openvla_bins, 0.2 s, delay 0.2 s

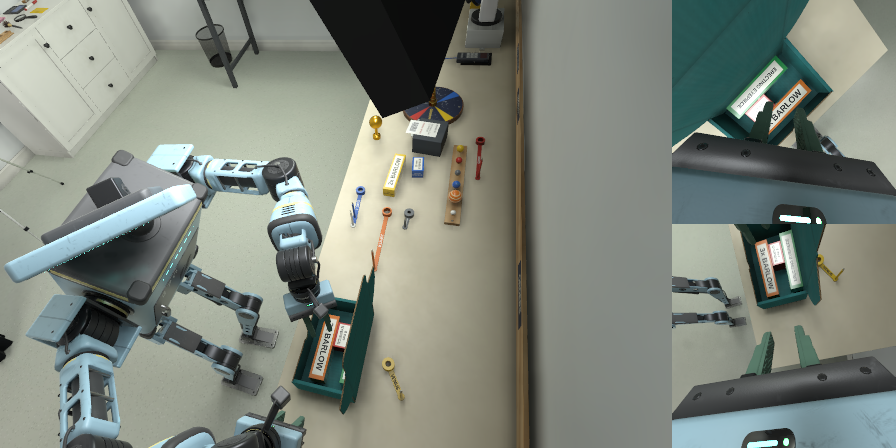R -89 379 741, 25 17 95, 95 13 -27, 30. L -37 253 932, 23 81 54, -94 32 -8, 30. Base. Camera 1082, -14 -58 -80

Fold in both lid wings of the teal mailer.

152 127 139 128 128 128 69 143 96 145 112 141 146 70 128 128 128
